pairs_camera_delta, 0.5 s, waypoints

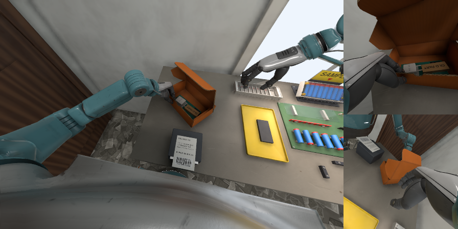R 306 -107 422, 0 50 86, -98 -17 10, 46, tips 15 16 124, 21 77 126, 4 77 125. L 3 -68 567, 35 60 72, -35 80 -49, 1, tips 14 -40 124, 22 -50 125, 4 -62 124. Base. Camera 1303, 0 -51 -86

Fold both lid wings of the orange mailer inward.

R: position x=+0 y=+0 z=+0 grip=+1 thumb thumb_x=+1 thumb_y=+0 thumb_z=+0 index index_x=+0 index_y=+0 index_z=+0 middle middle_x=+0 middle_y=+1 middle_z=-1 | L: position x=+12 y=+21 z=-13 rotation rx=-2.2 ry=-4.5 rz=-12.9 grip=-1 thumb thumb_x=+9 thumb_y=-17 thumb_z=-7 index index_x=-2 index_y=+14 index_z=-6 middle middle_x=+0 middle_y=+4 middle_z=-1 | base forward=+0 left=+0 turn_left=+0.0
